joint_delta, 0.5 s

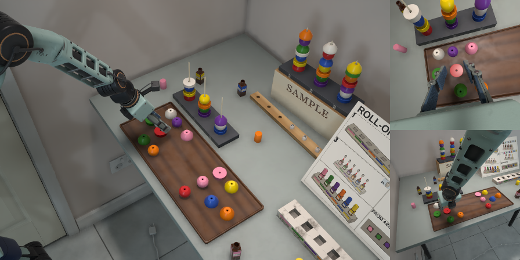R joints -11 47 -1 99 -42 8 52, 671 88 58, 49 -1 -87, -2 -100 0, 52. Torso joints 373. Camera 197 -749 1091, 39 53 -75, 80 -60 -1

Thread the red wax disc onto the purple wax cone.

R468534459496504463518500
